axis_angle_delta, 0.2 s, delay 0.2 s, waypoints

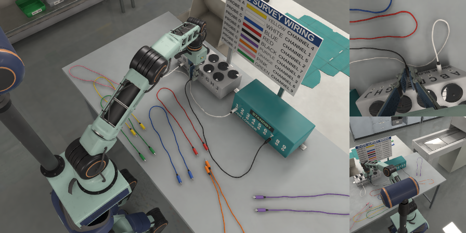R 628 154 56, 0 0 -100, 0 100 0, 11. Base. Camera -9 -526 1134, 33 43 -84, 78 -63 -2

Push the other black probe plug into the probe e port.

position: 1.0 0.0 0.0; rotation: 0.17 -0.97 -0.15 0.2; gripper: 0.0
base: 0.0 0.0 0.0
